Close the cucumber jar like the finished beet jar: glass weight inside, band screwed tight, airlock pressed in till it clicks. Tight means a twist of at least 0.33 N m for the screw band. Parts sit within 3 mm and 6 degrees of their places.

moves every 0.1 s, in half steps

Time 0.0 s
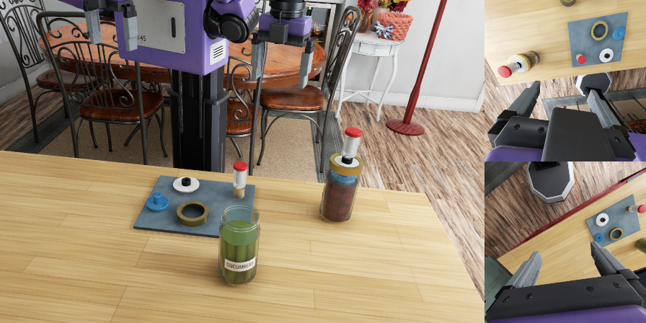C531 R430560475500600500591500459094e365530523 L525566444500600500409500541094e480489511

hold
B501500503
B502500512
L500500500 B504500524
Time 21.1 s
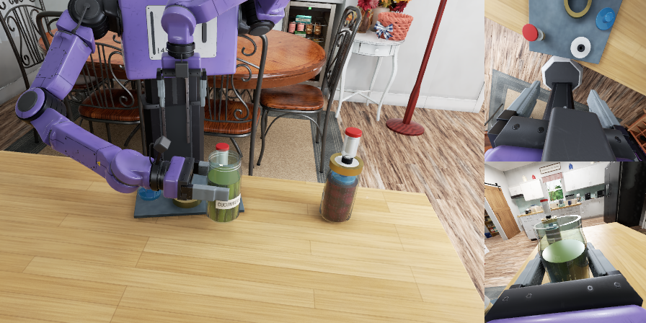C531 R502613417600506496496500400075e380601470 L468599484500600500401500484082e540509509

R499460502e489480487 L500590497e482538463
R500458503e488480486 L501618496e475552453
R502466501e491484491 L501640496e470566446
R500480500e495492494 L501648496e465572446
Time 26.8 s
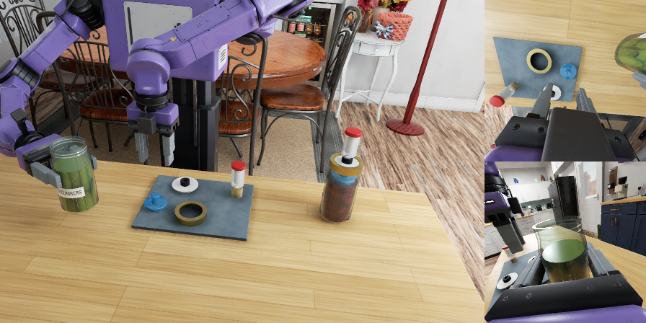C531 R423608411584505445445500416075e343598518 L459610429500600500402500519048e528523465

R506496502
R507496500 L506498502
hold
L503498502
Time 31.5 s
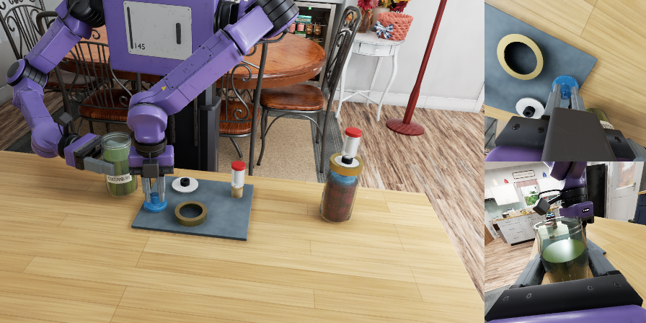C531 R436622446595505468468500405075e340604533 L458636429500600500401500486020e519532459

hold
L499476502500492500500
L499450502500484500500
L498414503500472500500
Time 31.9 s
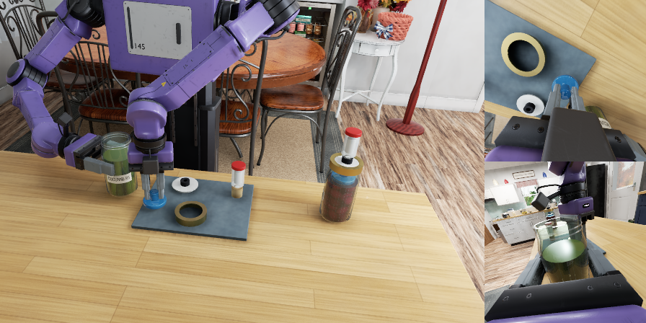C531 R436622446595505468468500405075e340604533 L457633429500600500402500482020e519531460

L497390505500460500500e512434528
L493378507500452500500e510428534
L489378509500448500500e504430535
L483384513501446498500e495430538
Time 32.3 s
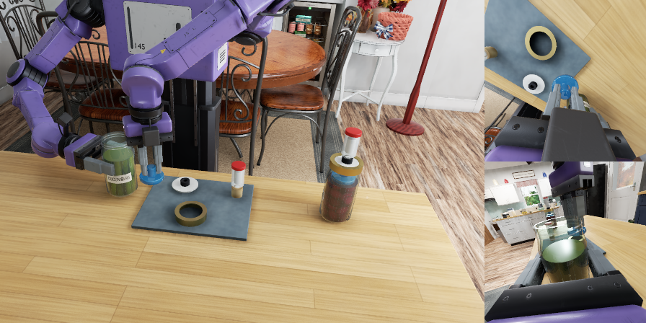C531 R436622446595505468468500405075e340604533 L456615430500600500409500459020e521520464

L474388519501446498500e487432540
L456390535500448500500e471432541
L433396548500448500500e455432542
L416416563500448500500e437438541
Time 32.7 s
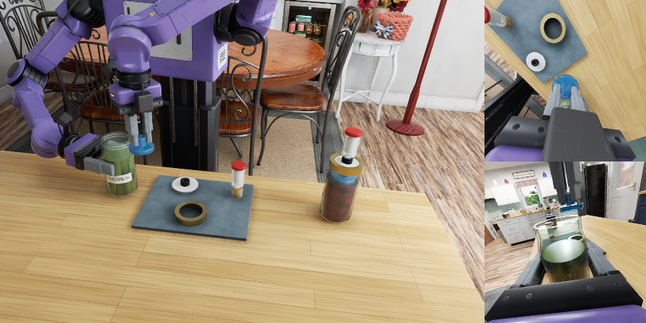C531 R436622446595505468468500405075e340604533 L451601434500600500421500438020e518510470

L404444569500446500500e423448536
L411472566500452500500
L422492557502458501500
L445504542502470501500
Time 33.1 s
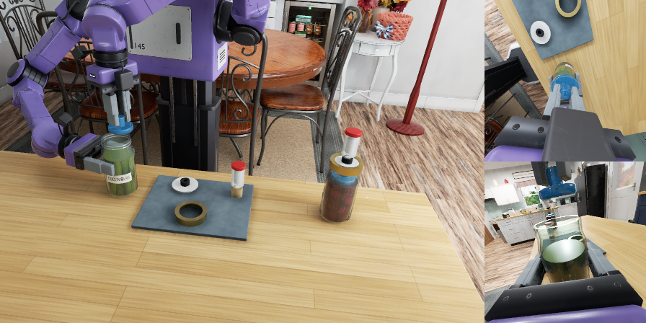C531 R436622446595505468468500405075e340604533 L436594445500600500442500419020e507503475

L464510526502480501500
hold
L492506504
hold
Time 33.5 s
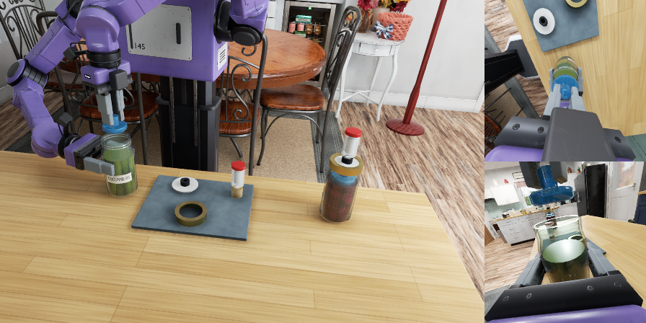C531 R437622446595505468468500405075e340604533 L433595447500600501447501415020e502502476

hold
L502500501
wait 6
L499506502
L498516503
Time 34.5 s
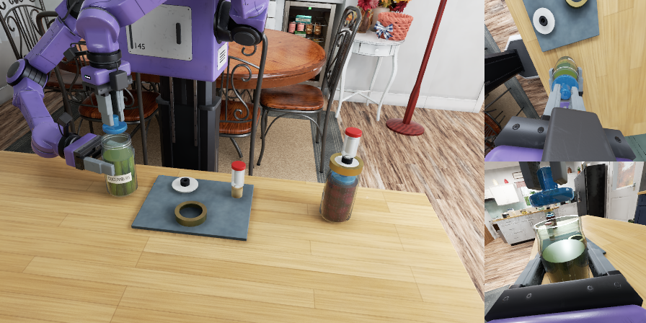C531 R437622446595505468468500405075e340604533 L433596447500600500447500415020e502503476

L498534503
L499548502e486518485
L499560502e484524481
L500566500e482526480
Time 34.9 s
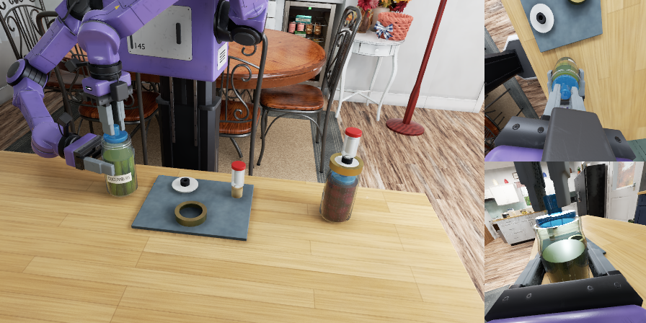C531 R437622446595505468468500405075e340604533 L433603447500600501447501415020e500505475

L502562501e483524483
L502554501e483522486
L500540503e488516489
L502528501499500502510e493512493
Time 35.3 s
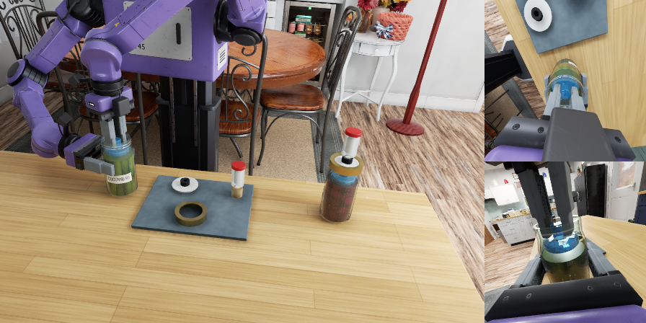C531 R436622446595505468468500405075e340604533 L433611447500600501447501415020e497508472

L500516500499500502507e495506497
Le497502498
hold
hold
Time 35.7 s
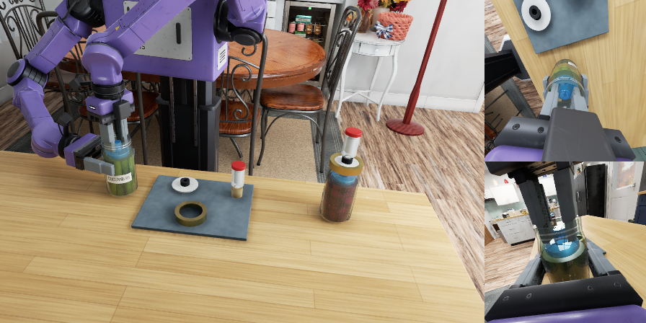C531 R437622446595505468468500405075e340604533 L433613447500600500447500415027e497509472

hold
hold
L502476501
L504452501
L520428502500498500500e538468522
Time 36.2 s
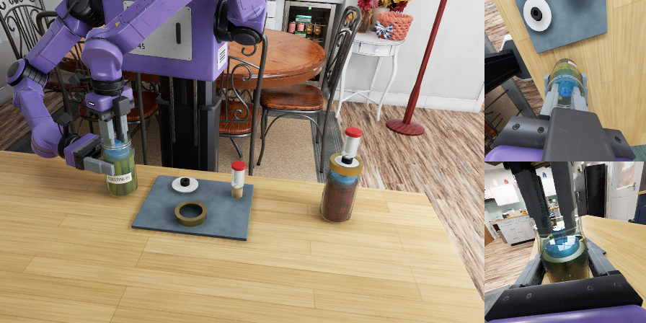C531 R436622446595505468468500405075e340604533 L433609447500600500447500415027e497508472

L544420504500496500523e559462527
L583434508500492500500e586460532
L618456510500490500500e608462535
L641484512501488498500e618472535
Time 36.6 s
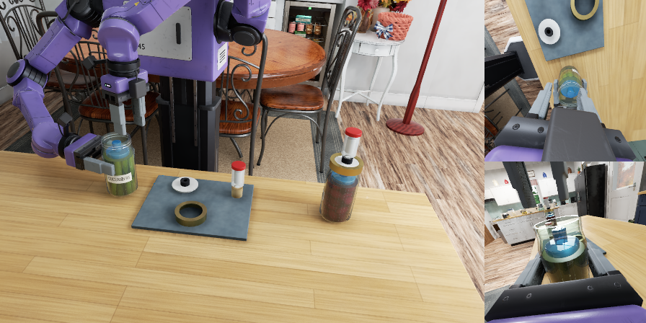C531 R437622446595505468468500405075e340604533 L445600448499600500450499413050e508502477

L650510514501488498500e616484534
L640546514501488498500e596500520
L622580511501488498500e568514504
L595614511501488498500e531528480
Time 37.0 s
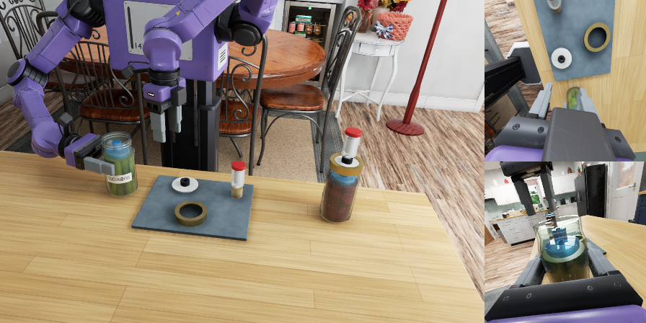C531 R437622446595505468468500405075e340604533 L463604449500600500455500411050e524500480

L569632507501486498500e497536463
L543634506500488500500e470542452
L527622504500490500500e459542451
L515592503e462534460
